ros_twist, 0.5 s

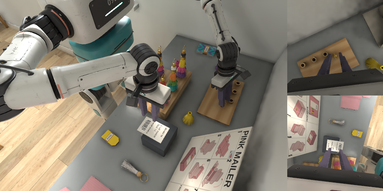R 416 -211 215, 0 -1 -100, -100 0 0, 33. L 619 95 55, 25 -7 -97, -28 -96 0, 33. Base. Camera 610 -468 773, -37 46 -81, 84 54 -8

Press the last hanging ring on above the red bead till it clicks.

right_twist: {linear: {x: 0.000, y: 0.000, z: 0.000}, angular: {x: 0.00, y: 0.00, z: 0.00}}
right_gripper: {position: 0.033}
left_twist: {linear: {x: 0.000, y: 0.001, z: -0.025}, angular: {x: 0.00, y: 0.00, z: 0.00}}
left_gripper: {position: 0.033}
cmd_vel: {linear: {x: 0.000, y: 0.000}, angular: {z: 0.000}}
